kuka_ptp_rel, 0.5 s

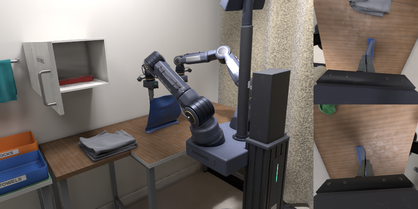R joints -3 51 22 57 -36 83 -67, 606 -125 252, 0 1 -100, -100 -4 0, 3. L joints -3 48 21 61 -35 81 -61, 594 132 253, 1 0 -100, 100 5 1, 3. Torso joints 537. Base. Camera -726 942 665, 81 -52 -28, -55 -83 -6

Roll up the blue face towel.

R: PTP_REL {A1 3.00, A2 -6.41, A3 -0.40, A4 19.04, A5 -0.09, A6 -11.17, A7 5.65}
R: GRIP(4.0)
L: PTP_REL {A1 2.13, A2 -5.81, A3 -0.48, A4 18.22, A5 -0.26, A6 -10.96, A7 5.89}
L: GRIP(0.0)
